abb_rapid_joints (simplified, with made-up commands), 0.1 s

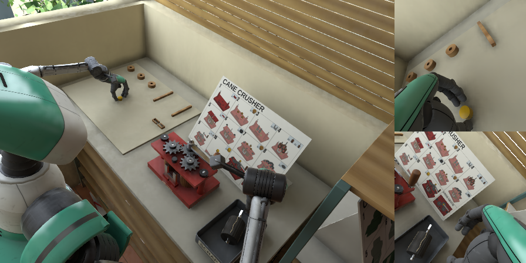R joints 127 97 -84 120 95 -83 15, 430 -376 258, -1 0 -100, 98 18 -1, 44, tips 15 17 124, 23 76 126, 6 77 126, -10 40 66, -21 39 59. L joints 98 70 -97 80 79 -45 21, 622 449 26, -1 -1 -100, -100 -8 1, 31, tips 15 -24 125, 24 -71 125, 6 -70 126, -10 -41 66, -21 -39 59. Torso joints 179. Base. Camera 9 -489 846, 59 44 -68, 66 -74 9
T_ROB_R: MoveAbsJ [127.2,96.5,-83.7,120.2,94.6,-83.0,14.8], v10, fine, tool0;
T_ROB_R: g_MoveTo 44.0;
T_ROB_R: Set_thumb [14.7,17.2,124.2];
T_ROB_R: Set_index [23.4,75.8,125.5];
T_ROB_R: Set_middle [5.8,76.6,125.8];
T_ROB_R: Set_ring [-9.5,40.3,65.9];
T_ROB_R: Set_little [-21.3,38.7,59.2];
T_ROB_L: MoveAbsJ [98.3,70.2,-96.6,80.4,78.9,-45.2,20.5], v10, fine, tool0;
T_ROB_L: g_MoveTo 30.9;
T_ROB_L: Set_thumb [15.5,-24.3,124.8];
T_ROB_L: Set_index [23.6,-70.6,125.4];
T_ROB_L: Set_middle [6.2,-69.8,125.8];
T_ROB_L: Set_ring [-10.3,-40.7,66.2];
T_ROB_L: Set_little [-21.5,-38.8,59.4];
Set_torso [179.3];
Set_base [0.0,0.0,0.0];

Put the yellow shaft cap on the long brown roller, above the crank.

T_ROB_R: MoveAbsJ [127.2,96.2,-83.8,120.1,94.5,-82.9,15.0], v20, fine, tool0;
T_ROB_R: g_MoveTo 44.6;
T_ROB_R: Set_thumb [15.0,16.5,124.5];
T_ROB_R: Set_middle [5.8,76.9,125.6];
T_ROB_R: Set_ring [-9.6,40.4,65.7];
T_ROB_R: Set_little [-21.2,38.7,59.2];
T_ROB_L: MoveAbsJ [97.1,69.8,-96.8,79.8,78.5,-43.7,20.9], v80, fine, tool0;
T_ROB_L: g_MoveTo 18.3;
T_ROB_L: Set_thumb [15.9,-35.5,121.7];
T_ROB_L: Set_index [23.1,-65.5,123.8];
T_ROB_L: Set_middle [6.1,-64.2,123.4];
T_ROB_L: Set_ring [-10.3,-40.7,64.2];
T_ROB_L: Set_little [-20.6,-38.9,59.3];
